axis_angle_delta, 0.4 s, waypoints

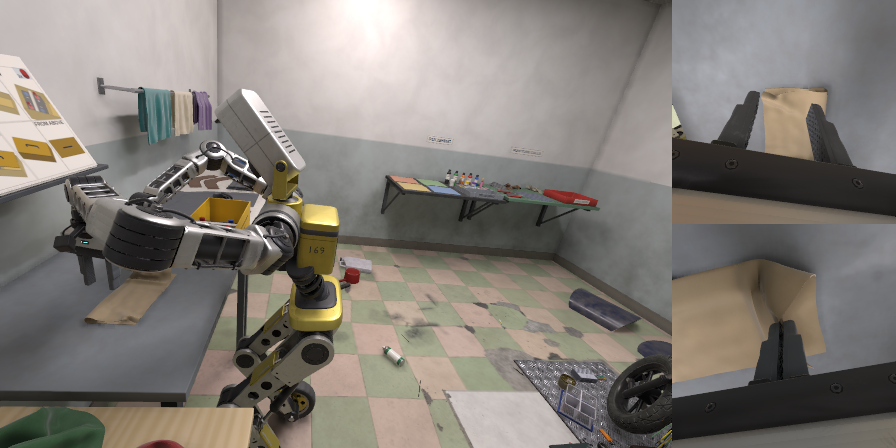R 438 7 863, 0 0 -100, 2 -100 0, 2. L 409 256 972, 0 0 -100, 98 -17 0, 49. Base. Camera -33 876 1400, -9 -93 -35, -99 5 13

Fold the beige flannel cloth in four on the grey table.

right position: -0.1 0.4 -1.2; rotation: 0.98 -0.19 -0.01 0.6; gripper: 0.6
left position: 0.0 0.0 0.0
base: 0.0 0.0 0.0
